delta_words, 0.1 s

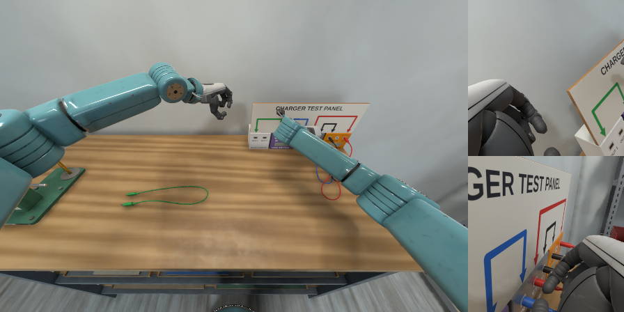R 289 390 527, 13 78 61, 99 -17 1, 4, tips 19 33 107, 18 59 109, 7 44 64. L -22 258 500, 39 90 20, -40 36 -85, 11, tips 17 -28 107, 18 -65 108, 6 -44 74. Base. Head 0 43. Camera 471, 0 68 73, 100 0 0

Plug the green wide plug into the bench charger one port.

R left 25 up 15 near 23 tipnear 1 ccw 5 open 3t499498500i499503499m500499506 L left 4 up 5 away 2 ccw 1t500500500i500500500m499500500 B500500500
